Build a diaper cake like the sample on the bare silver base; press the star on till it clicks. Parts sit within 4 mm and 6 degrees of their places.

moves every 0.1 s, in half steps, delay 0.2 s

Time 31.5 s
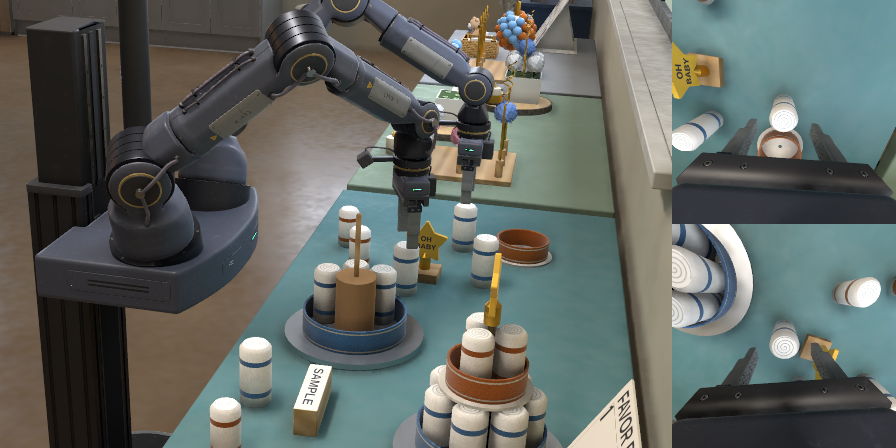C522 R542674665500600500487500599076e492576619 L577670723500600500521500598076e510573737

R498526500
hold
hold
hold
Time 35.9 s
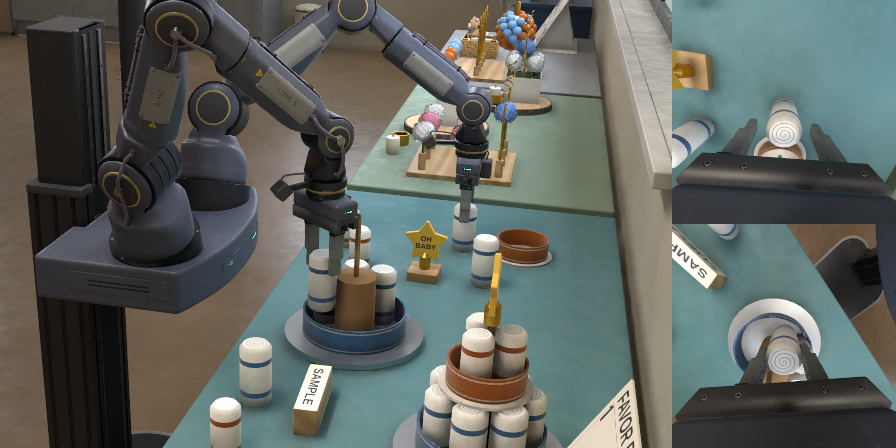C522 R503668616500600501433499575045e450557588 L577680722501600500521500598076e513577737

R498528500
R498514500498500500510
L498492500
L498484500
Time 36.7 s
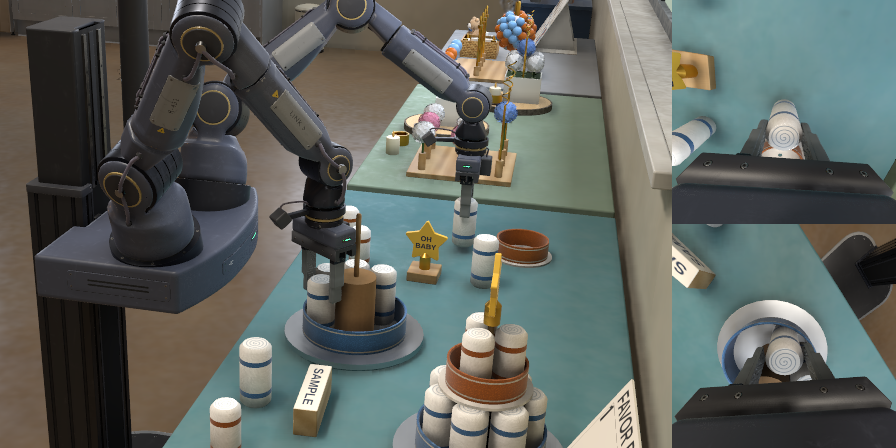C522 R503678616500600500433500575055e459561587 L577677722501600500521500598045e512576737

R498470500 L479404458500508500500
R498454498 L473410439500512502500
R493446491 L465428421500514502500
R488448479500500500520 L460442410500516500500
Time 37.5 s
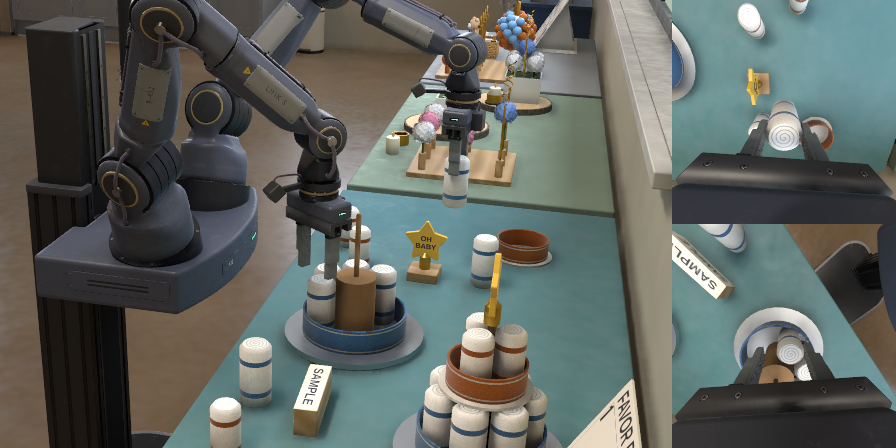C522 R500665610500600500433500574056e446555588 L566648697500600500537500593045e500563732

R449510399500492500500 L452486394500516500500
R449512397500492500500 L452490394500516500500
R451512399500494500500 L452494394498516500500
R453510400498494500500 L452496394498516500500
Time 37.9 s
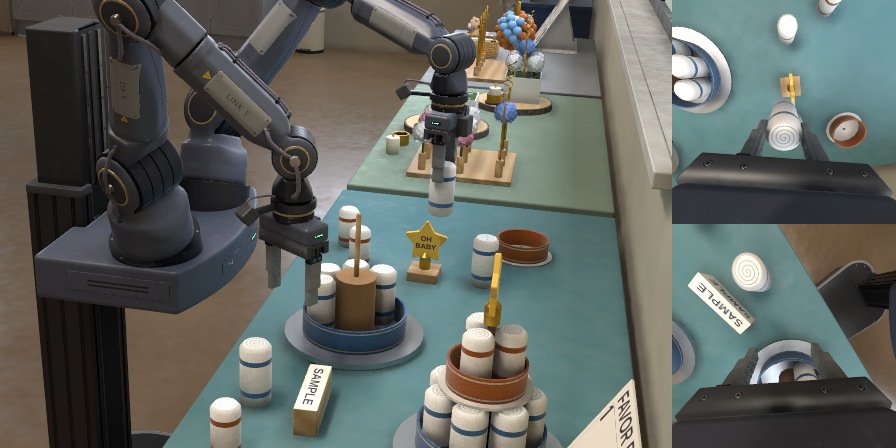C522 R490667589500600501429500570075e435554587 L557645675500600500548500588045e499561723

R459506416 L453496396500516500500
R467504435498496500500 L453496396500516500500
R480500460 L455498398500516500500
R487498477 L452500394498516500500
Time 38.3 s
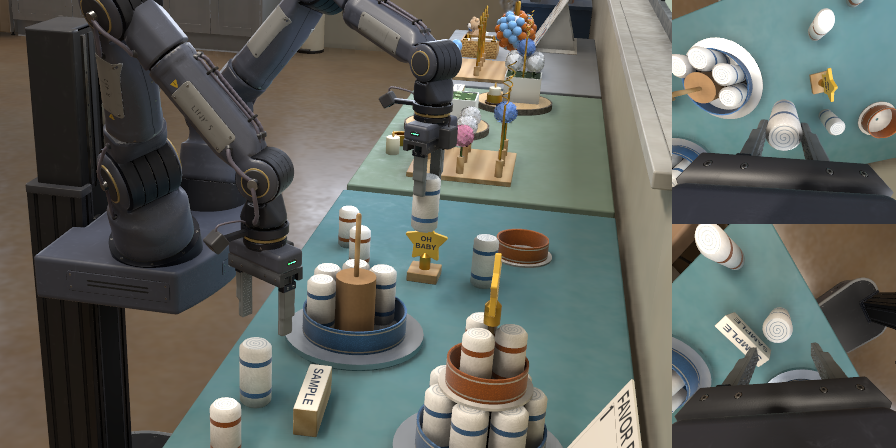C522 R481670570500600500427500568075e430554587 L547644653500600500557500582045e499563712

R493498491500500500500 L452502394498514500500
L455504400498512500500
L460512412500508500500
L466518423500506500500
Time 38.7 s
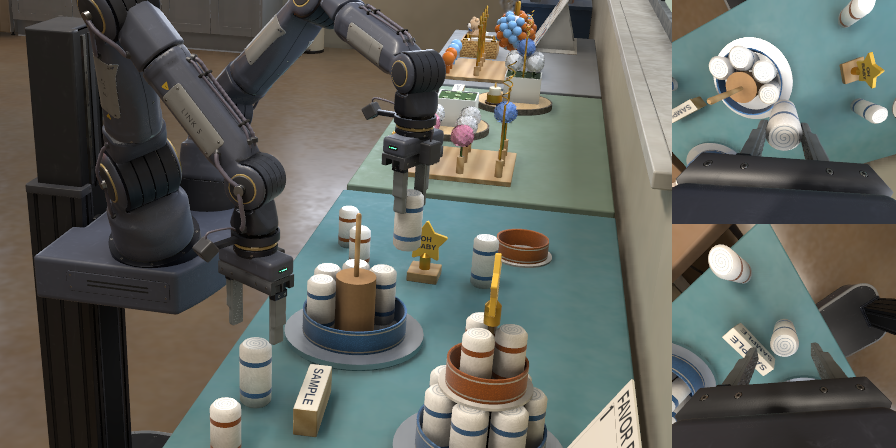C522 R479670565500600500426500567075e429554586 L538644630500600500566501575045e498567698

L477520452
L485518475
L495514492
L498510498
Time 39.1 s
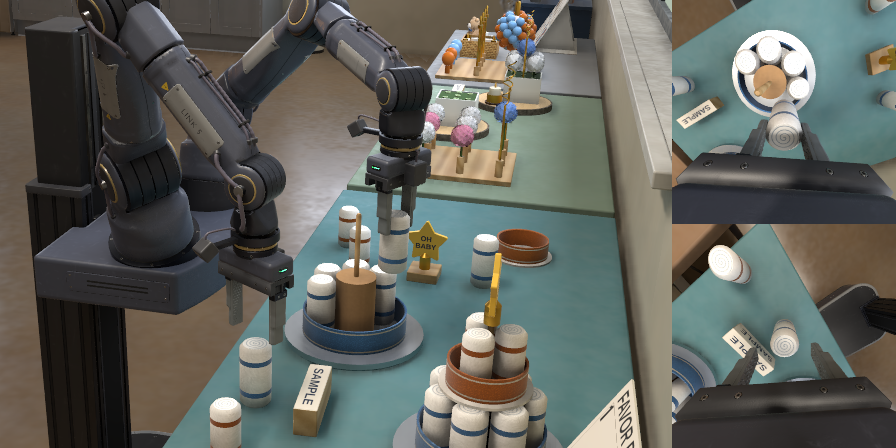C522 R479670565500600500426500567075e429554586 L532648616500600500569500573045e497573685

hold
hold
L498498504
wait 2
L498498502
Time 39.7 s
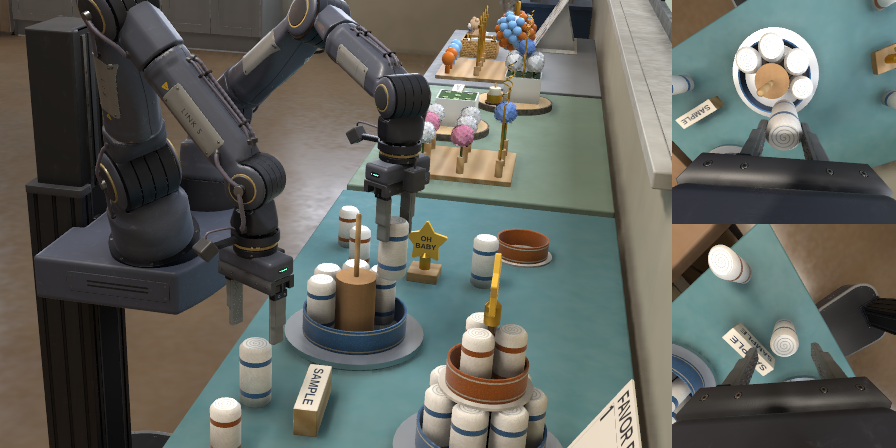C522 R479670565500600500426500567075e429554586 L532650616500600500568500573045e497574684

R498498504
L498498504
hold
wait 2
R500514502 L498516504
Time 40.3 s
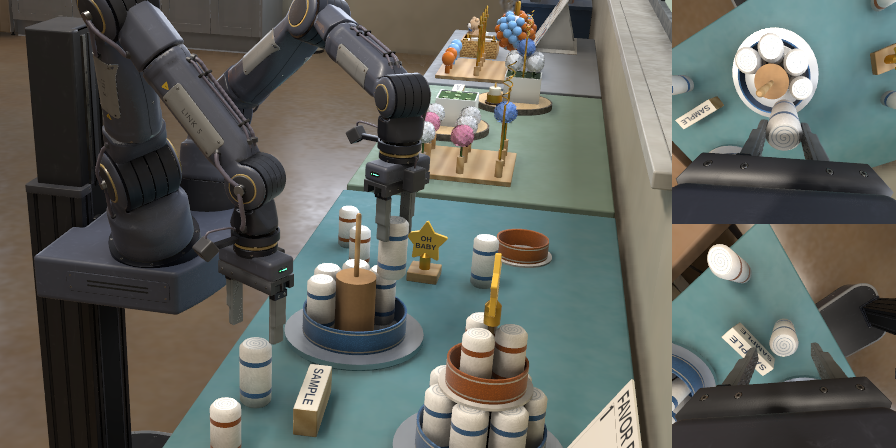C522 R479670565500600500426500567075e429554586 L532650616500600500568500573045e497574684

R500530502 L498536504500500498500
R500546504 L498560504
R498550502498500500465 L500574502
R498538502 L500582502
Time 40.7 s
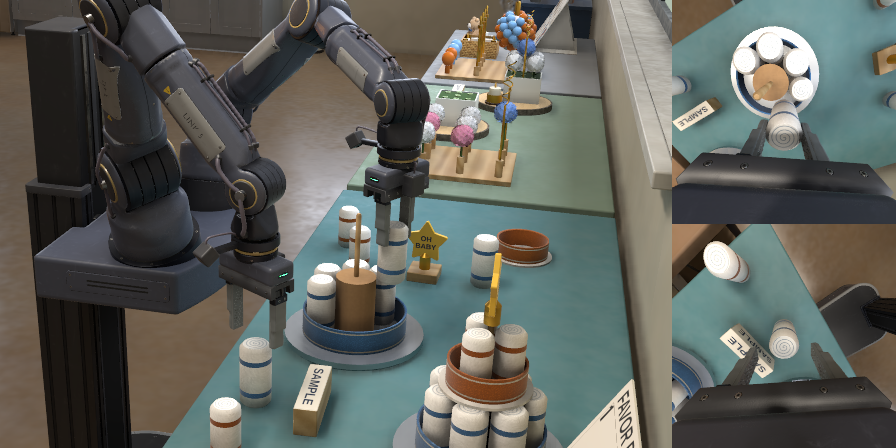C522 R479673565500600500426500567075e431555584 L532654616500600500568500573045e498574684

R498524502 L498582502
L496568502
L498550502
L498528502e512518497
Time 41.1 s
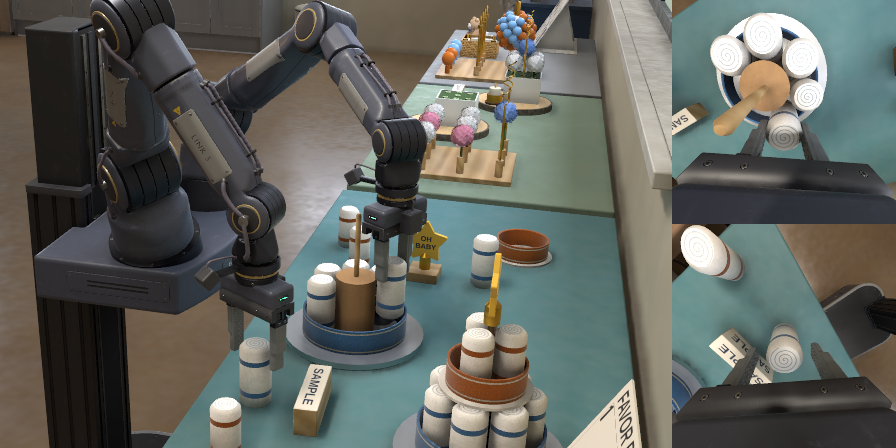C522 R479681565500600500426500567070e436559579 L532671616500600500568500573045e500580681

L498514504500500500510
R500494502 L500504502500500500509
R500486502
R500472504
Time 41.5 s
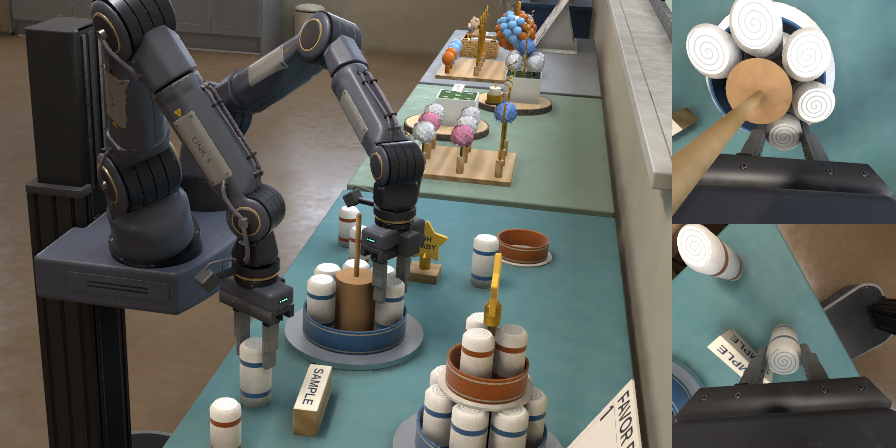C522 R479682565500600500426500567046e436559579 L532678616500600500568500573045e502583680

R503460508500498500500 L498500502
R515448523500490500500 L498492502
R526442537500480500500 L498482502
R536444550500472500500 L498468502
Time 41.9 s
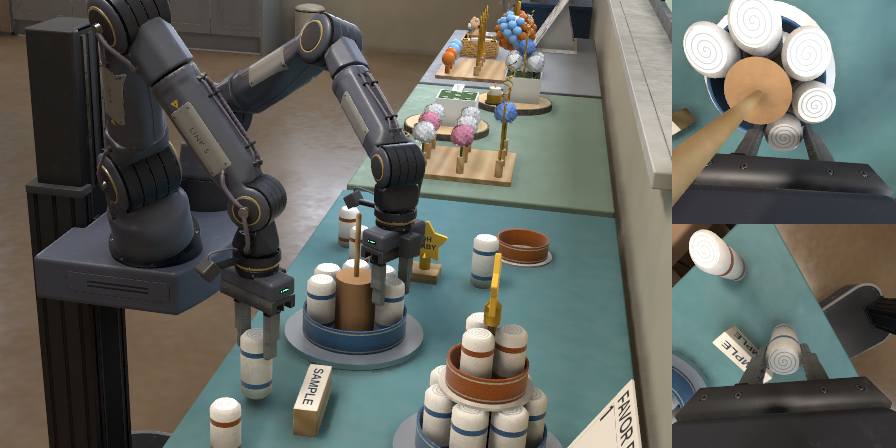C522 R480677566500600500426500567046e433557582 L532679616500600500568500573054e503584680

R540450556500466500500 L498456504
R543456560500464500500 L505448510
R545456562502464500500 L514446521500500500521
R547456563502464500500 L533460543
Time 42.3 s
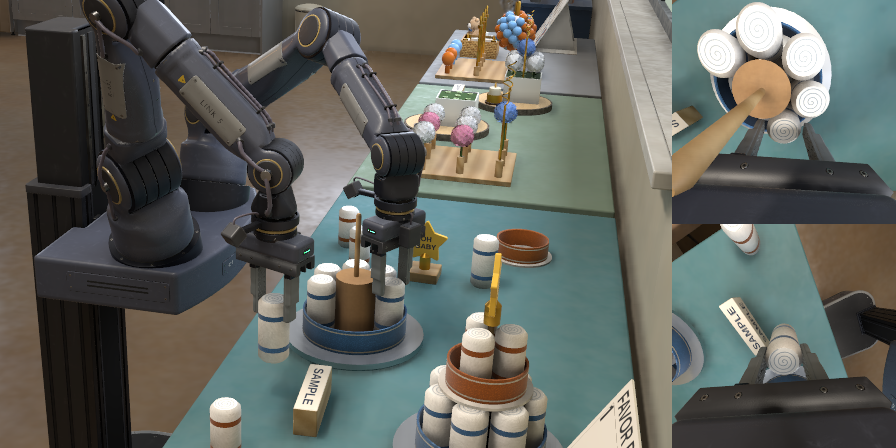C522 R487666575500600499415500552046e430553588 L532673616500600500568500573054e502581681

R545458562500464500500 L551480563
R545460562500464500500 L565496579
R543458562500464500500e521506490 L570504585
R543460562500466500500 L570508587500498500500
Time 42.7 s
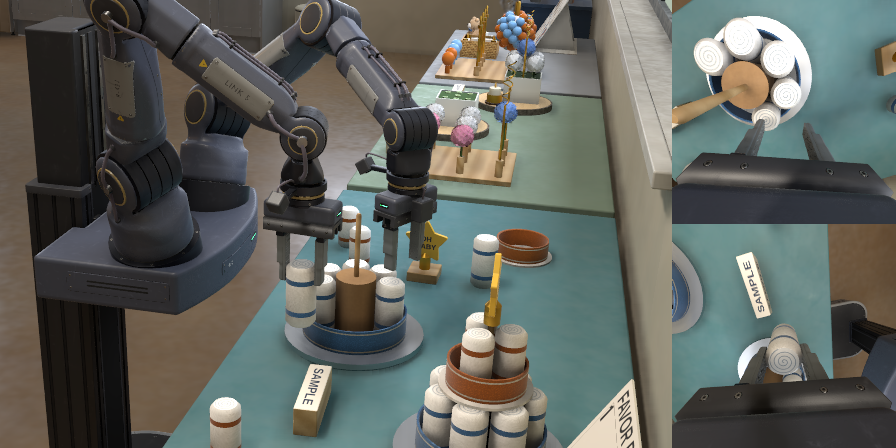C522 R496657587500600500404500528046e432553589 L538665624500600500568500573054e503577688

R543462560500468500500 L570508589
R538476554500474500500 L570508589
R533490545500484498500 L572508589
R519504528502492498500 L570508587
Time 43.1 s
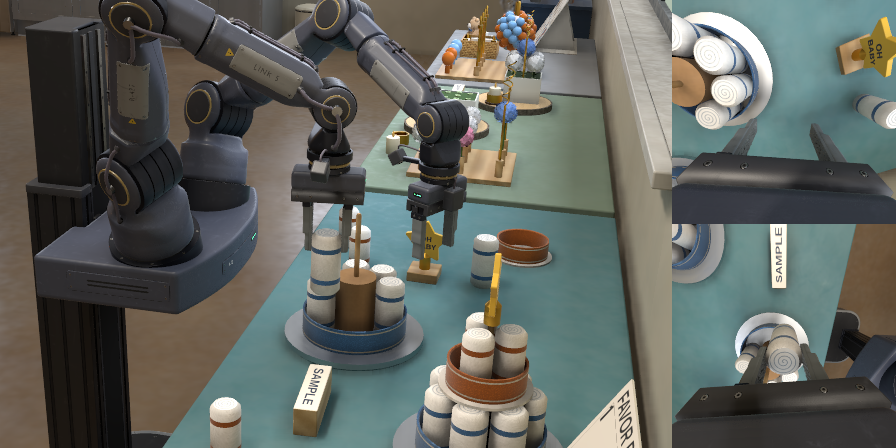C522 R505649599500600500400500504046e437554587 L553667641500600500568500574075e509577699

R508510515 L570506587
R501512506 L570506587
R500510502 L567506583500498498500
L558504572
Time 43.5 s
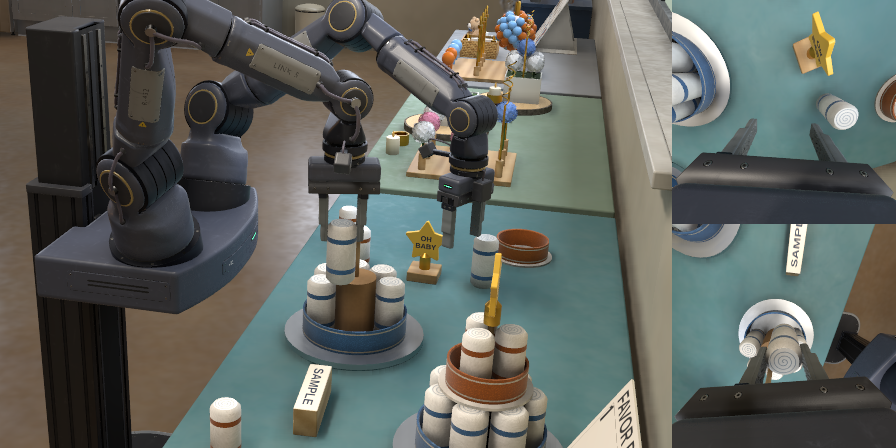C522 R510649606500600500400500495046e442556586 L568668659500600500568500573075e514579708

L542500554
L526500533
L514500521
hold
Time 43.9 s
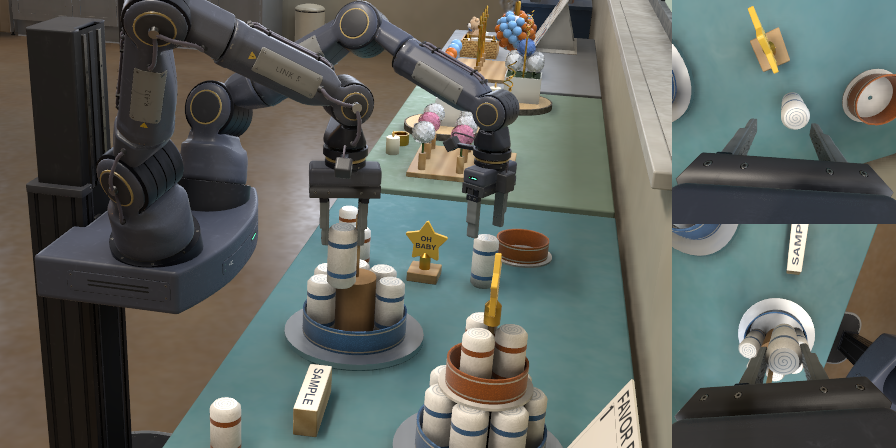C522 R511650606500600500400500496046e443556586 L581669675500600500567500574075e518584715

L500498504
R498498502
hold
hold
hold
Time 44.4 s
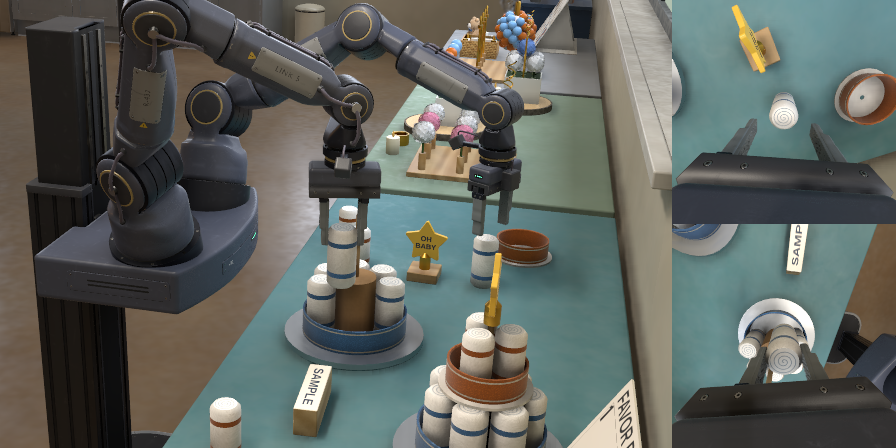C522 R511650606500600500400500496046e443556586 L582670677501600500567500574075e519584716

L498498500
L498498498
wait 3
R498516502498500500500 L500514502500500502500
R496536502 L500530502
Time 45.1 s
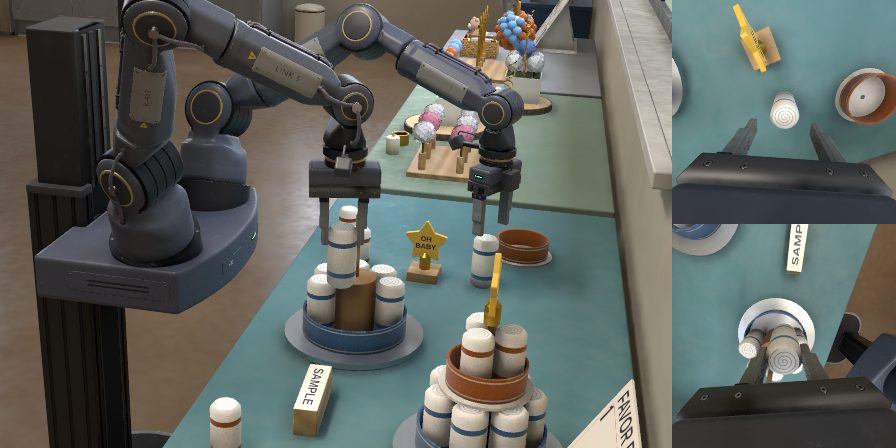C522 R511650606500600500400500496046e443556586 L582670676501600500567500574075e519584715

R498560502 L500546502
R498574500 L498550502500500500465
R498582500 L498540500
R498582500 L498526500
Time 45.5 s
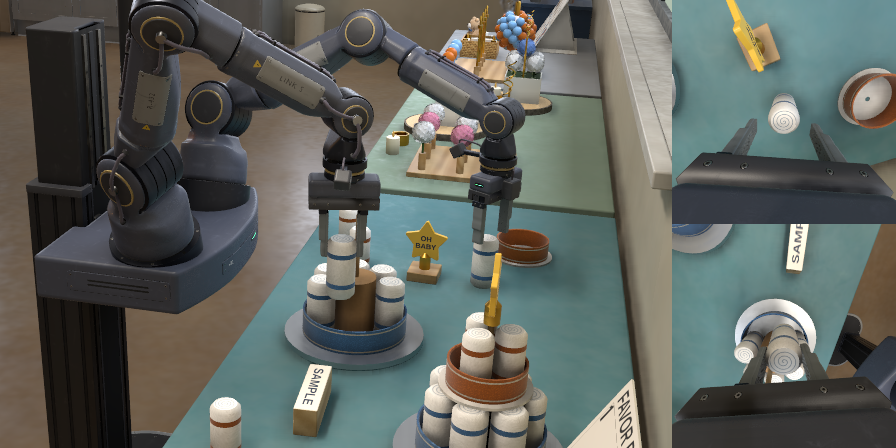C522 R511657606500600500400500496046e447558584 L583675677499600500567500574075e520587715

R498568500
R498550502 L498502502
R498528502
R498514500500500500510 L498498502
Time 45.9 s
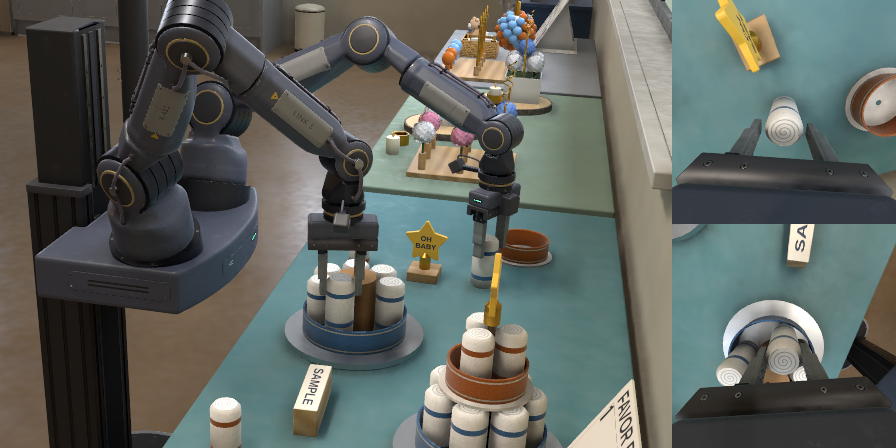C522 R511675606500600500400500496046e458565581 L583681677499600500567500574049e522590714

R498506500500500500509 L498492502
L498484500
L498468498
R498496502 L497452494
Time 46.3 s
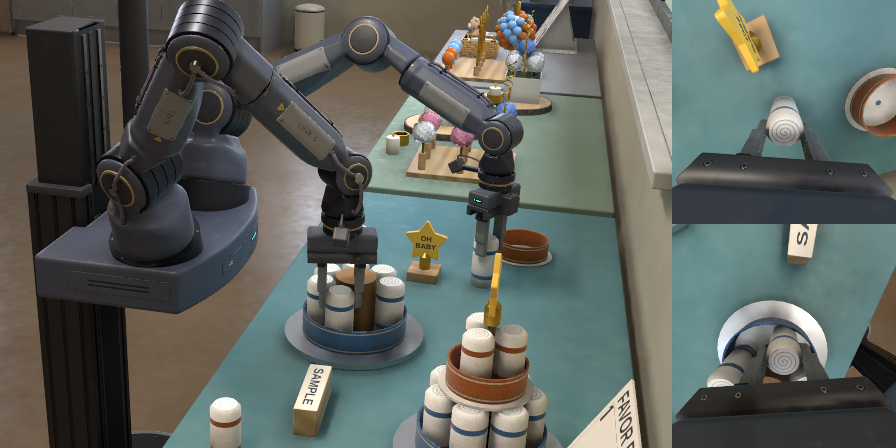C522 R510678606500600500400500496052e460565580 L583681677500600500567500574045e522590714

R498492502 L491436475500502500500
R498484502 L485432451500506500500
R498470500 L476436426500510500500
R498456500 L468448409500512500500
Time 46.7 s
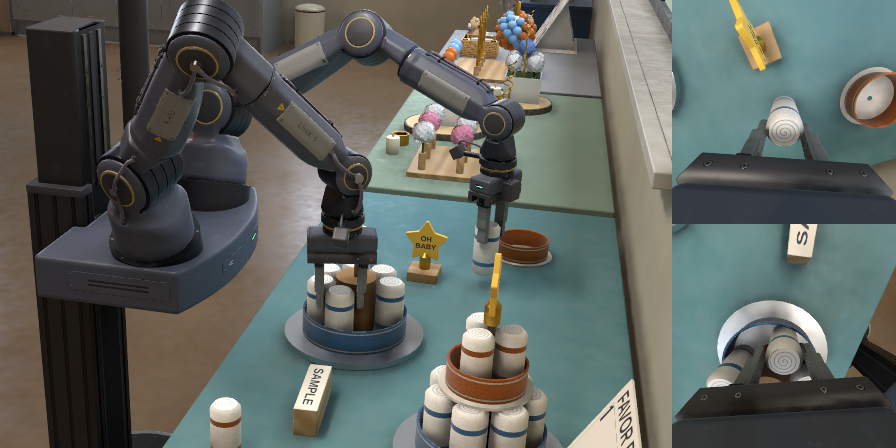C522 R510678606500600500400500496055e459565581 L582673675500600500567500574045e520586714

R494446499500504500500 L461464404500514500500
R486444498500512500500 L455470402500514500500
R473458493500520500500 L447472403500514500500
R461476488500528500500 L441472404500516500500
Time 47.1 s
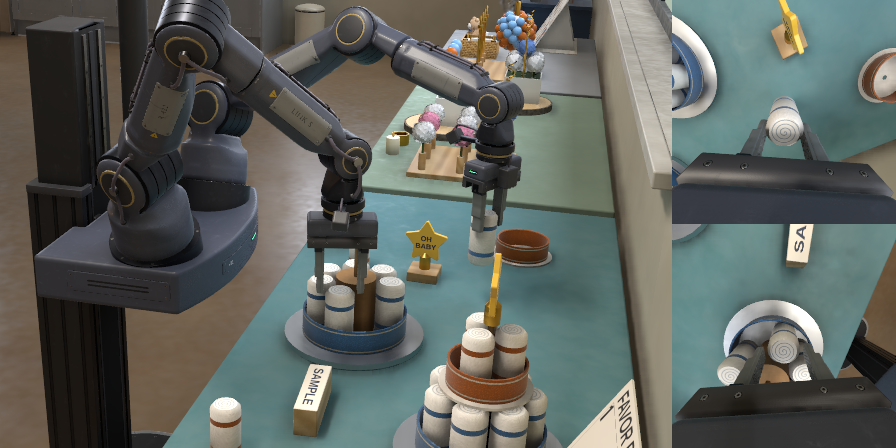C522 R510669606500600500400500498055e452560583 L576661655500600500574500567045e515585701

R452492485500534502500 L438474410500516500500
R450498485500538502500 L432472413500514500500
R448500485500538500500 L427472419500514500500e476498460
R448500483498538500500 L421472422498514500500
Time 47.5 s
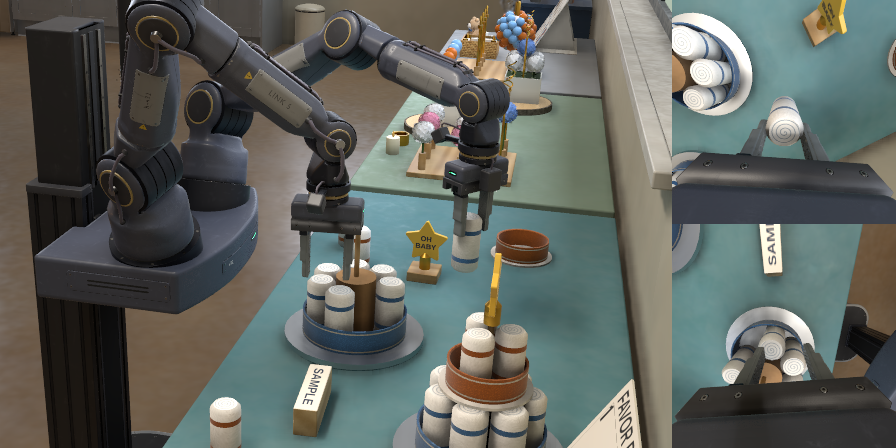C522 R502664603500600500402500519055e443556586 L564655635500600501581500559045e510584690

R448502483498538500500 L416474429498514500500
R450502485500536500500 L415474435500514500500
R450500485500536500500 L409476439500514500500
R452498487500534500500 L407478444498514500500
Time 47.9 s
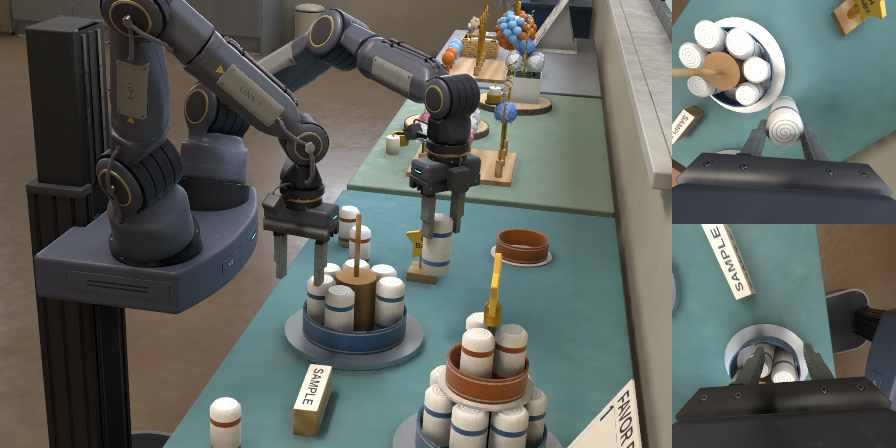C522 R493665600500600499409500542055e436553588 L549651620500600500586500551045e506583684

R452498487500530500500 L412488453498510500500
R456498487500522500500 L426500464500506500500
R467498492500512500500 L451510479
R477496496 L473516491
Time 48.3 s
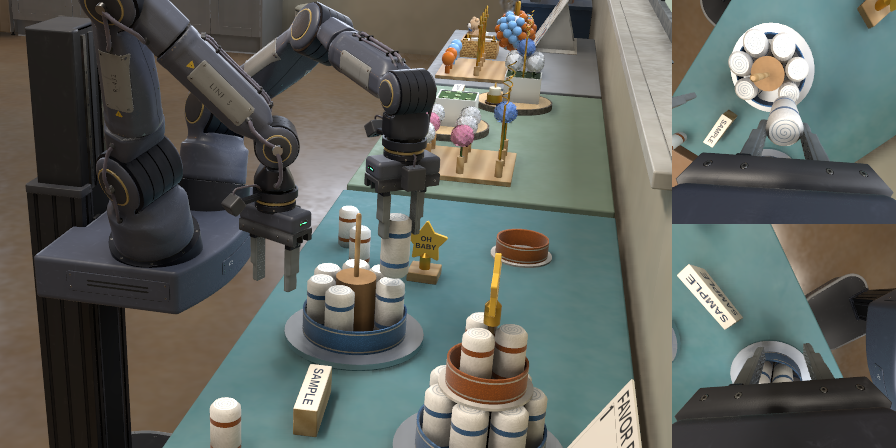C522 R483665596500600500422500563055e428551592 L531647608500600500590500543045e498579678

R490496499 L490512499
L496508500
hold
hold
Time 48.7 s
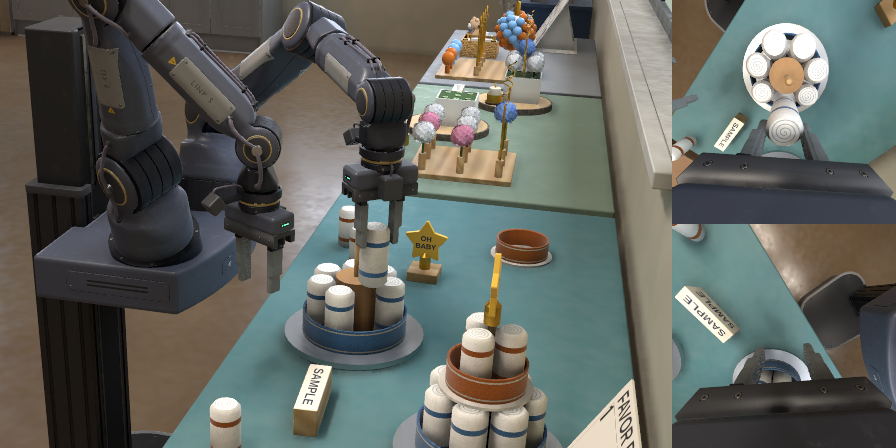C522 R478665595500600500425500567055e423549595 L524650604500600501591500542045e495579676

R498498502500502500500
hold
hold
L498500502
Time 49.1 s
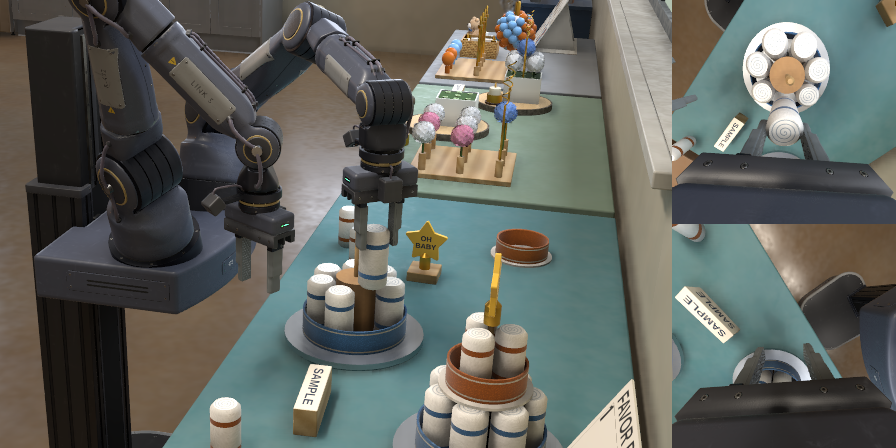C522 R478665595500600500426500567055e423549595 L524650604500600500591500542045e496579676

hold
L498508502
L498522502
L500546502
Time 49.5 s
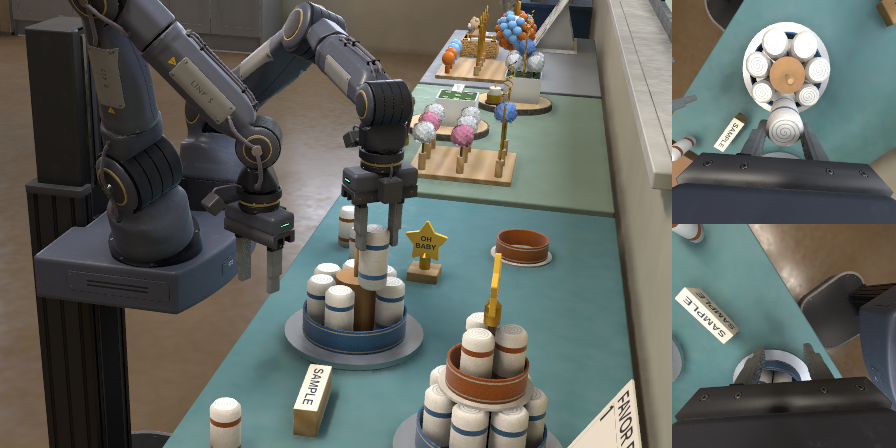C522 R478665595500600500426500567055e423549595 L524650604500600500591500542045e496579676

L500568502498500498500
L498582504
L498582502
L498576502
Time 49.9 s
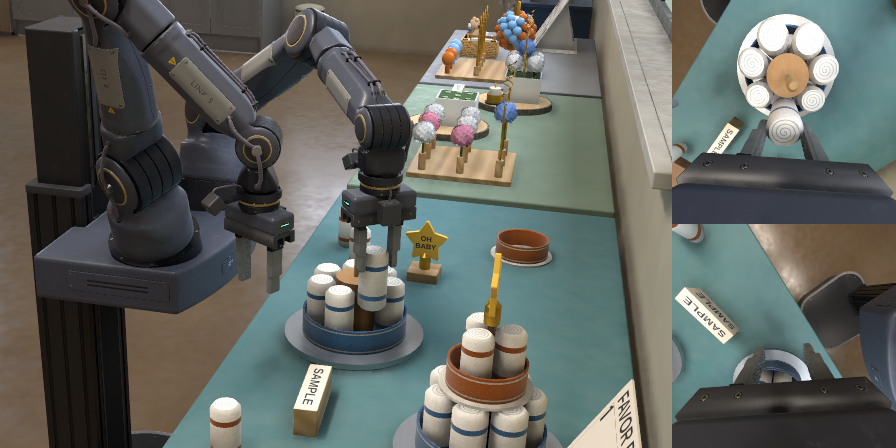C522 R478665595500600500426500567055e423549595 L524662604500600500591500542045e497582675

L498558502
L498540502
L498522502500500500500
L498508502500500500510
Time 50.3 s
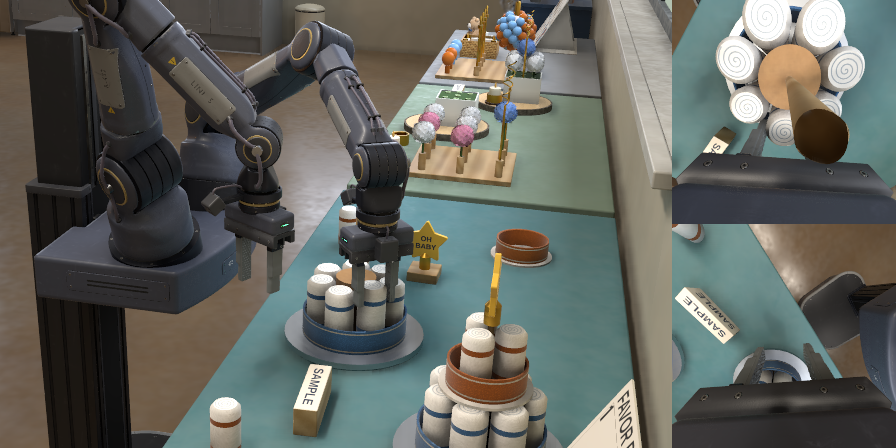C522 R478665595500600500426500567055e423549595 L524676604500600500591500542045e499587673

L500500502500500500506
hold
hold
L498490502
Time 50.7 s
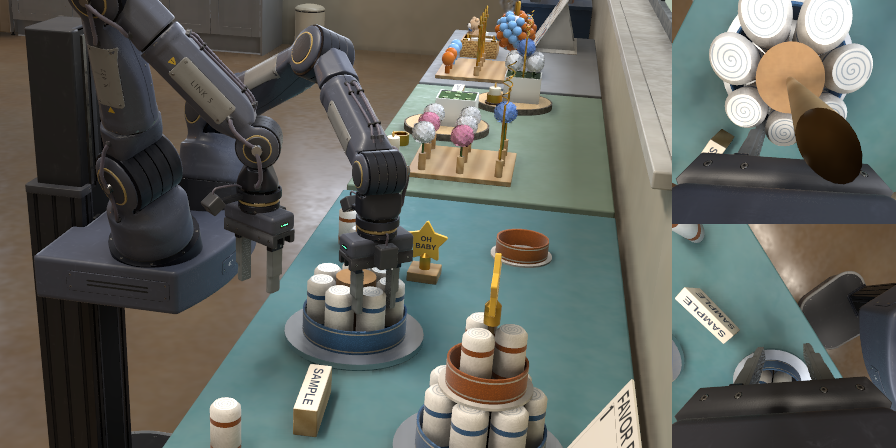C522 R478665595500600500426500567055e423549595 L524678604500600500591500542055e499588672

L496474502
L498456504
L503446506
L518450516
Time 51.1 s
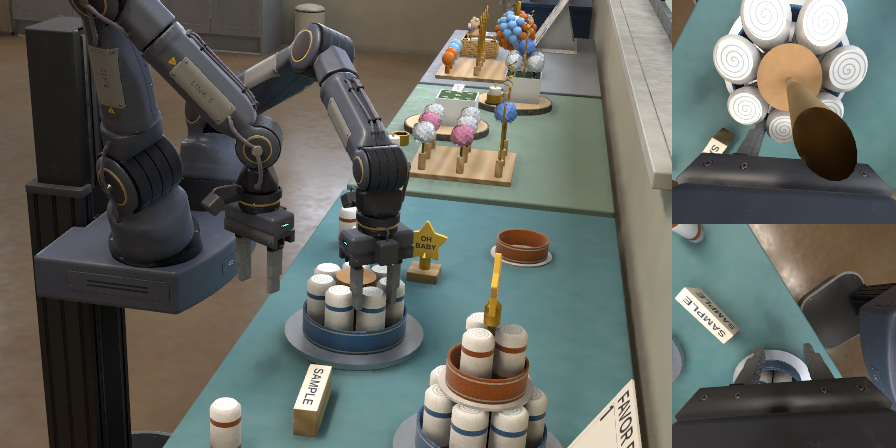C522 R478665595500600500426500567055e423549595 L524675604500600500591500542051e499587672

L537464530498498500500
L559482548498496498500
L575494560496492496500
L582504570494488497500
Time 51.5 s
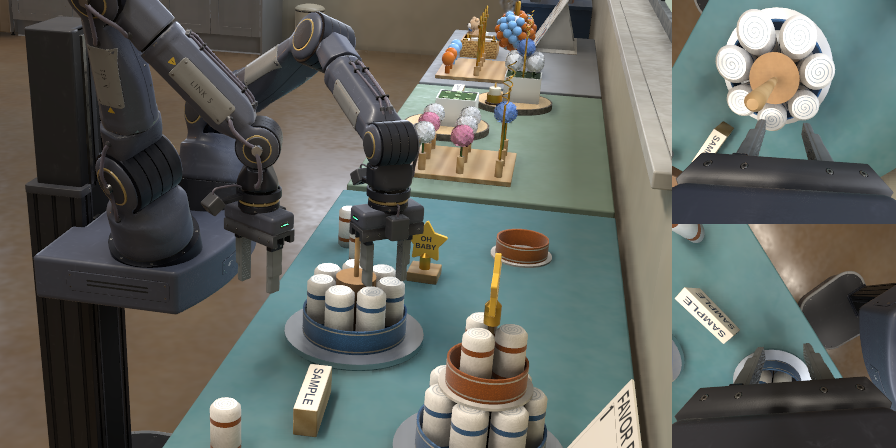C522 R478665595500600500426500567055e423549595 L530667608500600499590500543051e500583676

L582508574492486497500
L583512578489484495481
L577514576489482493500
L575514580491480493500
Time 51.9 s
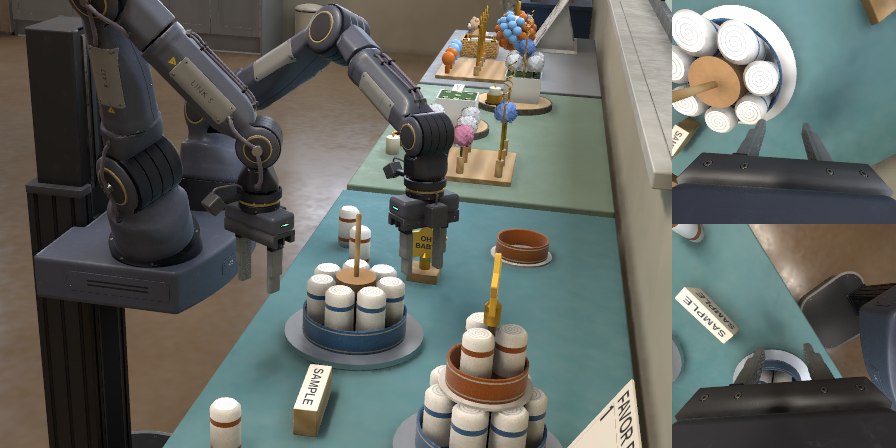C522 R478665595500600500426500567055e423549595 L549668624503600493586500552051e508581690

L575512582491482491500
L574512585491482491500
L568512585491482491500
L568514589489480493500e521504564
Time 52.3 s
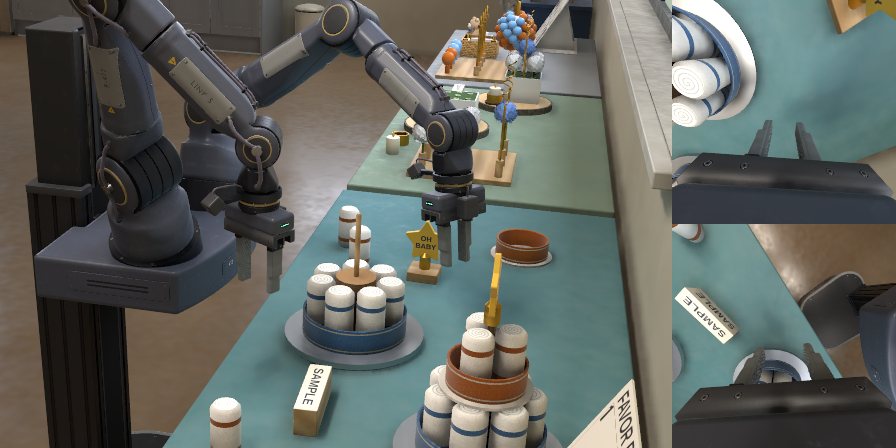C522 R478665595500600500426500567055e423549595 L564671641510599488578500563032e512579702

L564514590491482493500e519506562
L562514594491482491500
L560512592491482489500
L559512596491480491500
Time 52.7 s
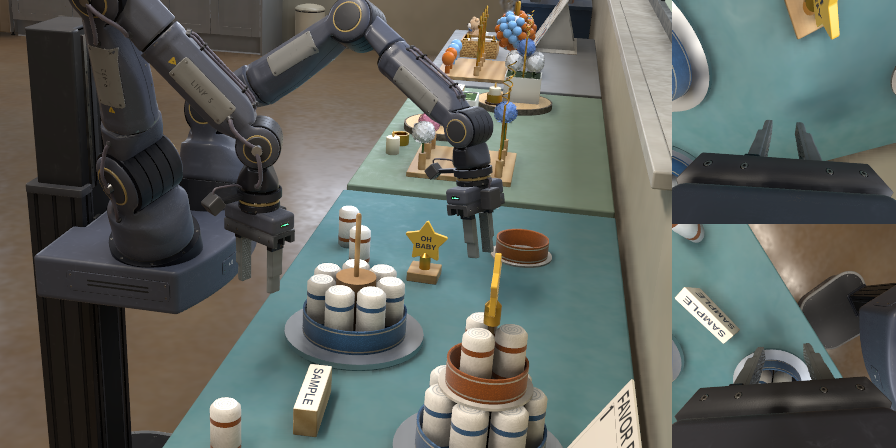C522 R478664595500600500426500567055e423549595 L577674657517597484570500571032e515580712

L557512598493480491500
L551514599493480491500
L549514601493482489500
L547512604493482489500
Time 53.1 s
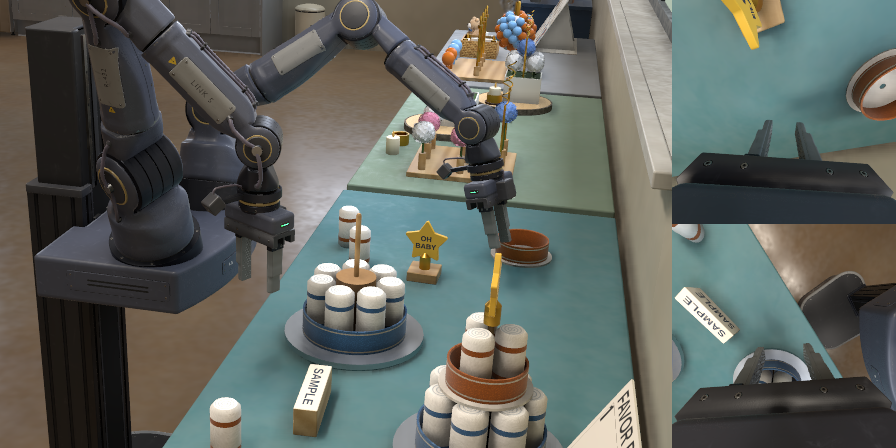C522 R478664595500600500426500567055e423549595 L590677679527594481558500581032e517581726

L543512604495482488500
L541512602495482488500
R498500500 L543512602495482490500
L545510602495484490500
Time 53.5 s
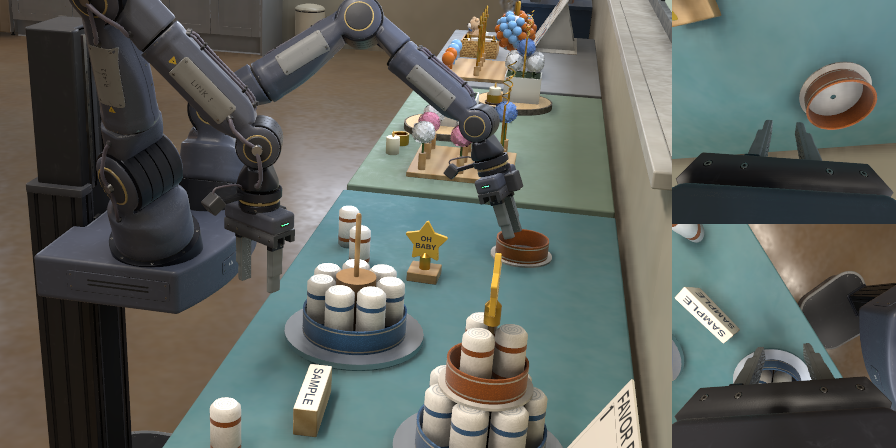C522 R478664595500600500426500567055e423549595 L600680701537591481547500588032e518583737

L547510598497488492500
L541508586500492496500
L536506571500496498500
L527504547500498498500
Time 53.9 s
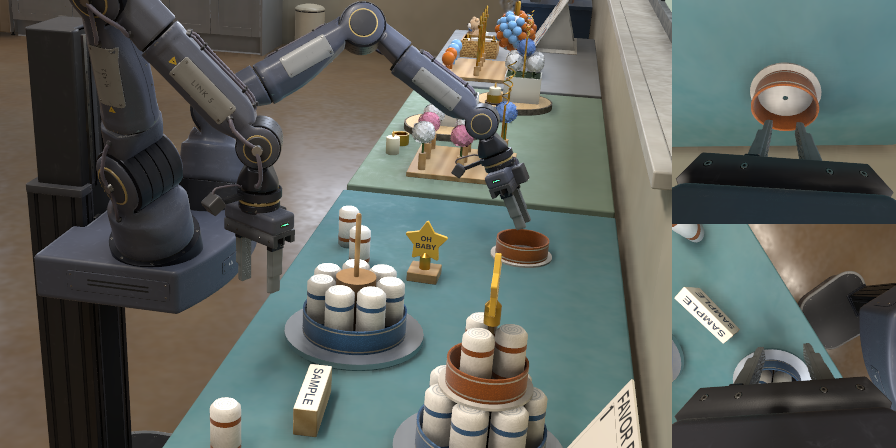C522 R478665595500600500426500567055e423549595 L608683719543589482539500592032e518588745

L515502527
L507500513
hold
hold
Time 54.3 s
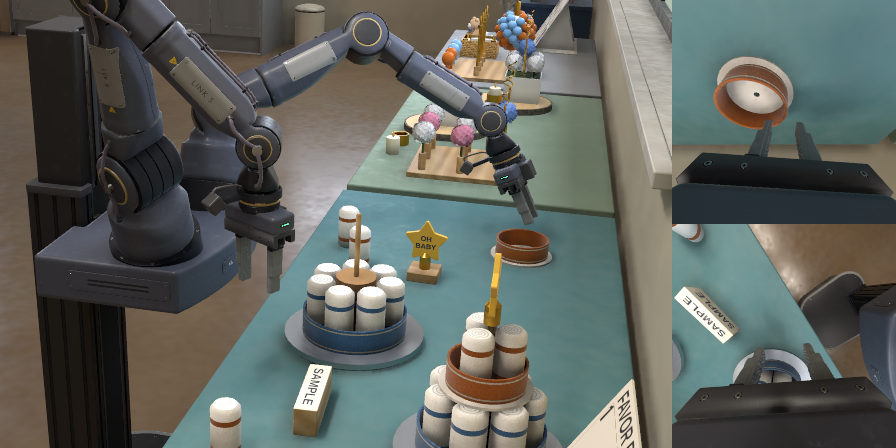C522 R478665595500600500426500567055e423549595 L613684728543588482538500593032e520594750

hold
L498512498
L498530496
L498546498
L498550500500500498467
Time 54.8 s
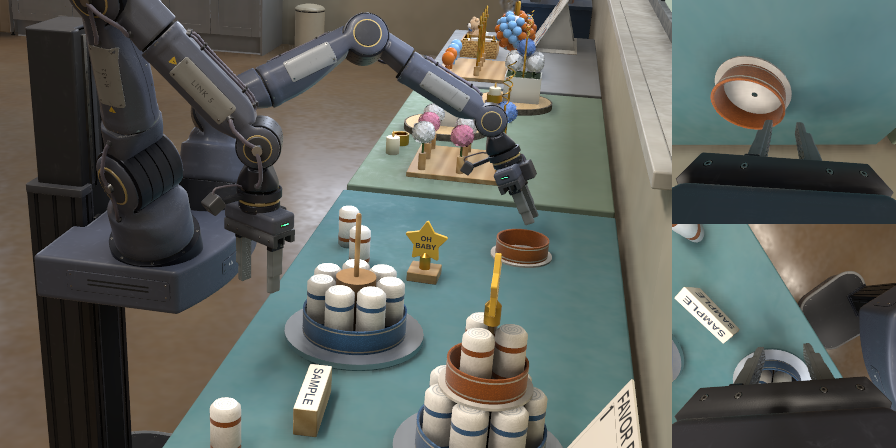C522 R478665595500600500426500567055e423549595 L613685728544588482538500593032e520594750

L498540500
L498526498
hold
L498502500
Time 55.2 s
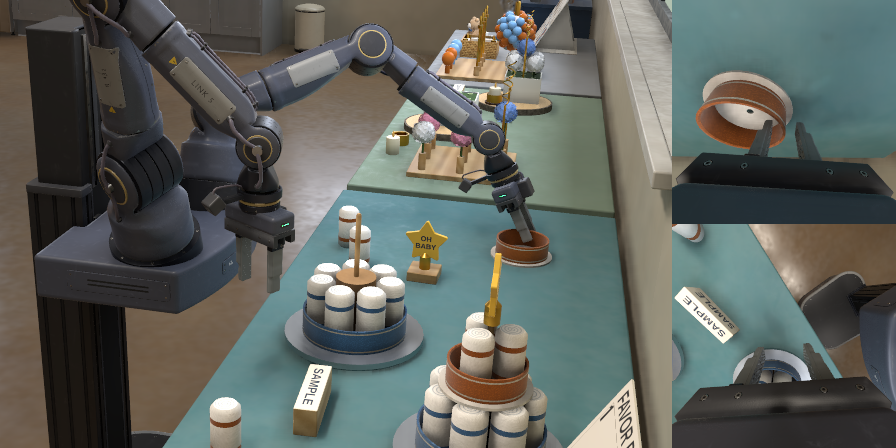C522 R478665595500600500426500567055e423549595 L613695728544588482538500592032e523600750

hold
hold
L498492500
L498484500
